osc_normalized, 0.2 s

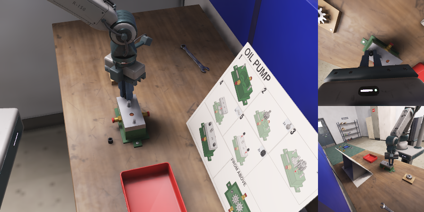R 493 218 73, 0 -1 -100, 77 -64 0, 12. Camera 551 -626 830, 3 72 -69, 100 -4 1

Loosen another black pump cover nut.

[0.000, 0.000, 0.000, 0.006, 0.011, 0.680, 0.99]
